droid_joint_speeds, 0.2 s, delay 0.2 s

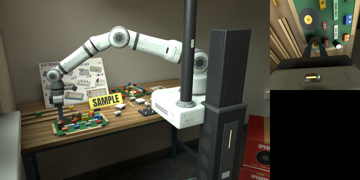R joints -70 66 58 0 57 164, 306 664 51, 0 -1 -100, -100 8 0, 28. Torso joints 572. Base. Camera -860 716 544, 88 -36 -31, -39 -92 -2

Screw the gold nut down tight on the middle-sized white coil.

[0.00, 0.02, -0.04, -0.01, 0.06, -2.06, 0.75, 0.000, 0.000, 0.000, 0.00]
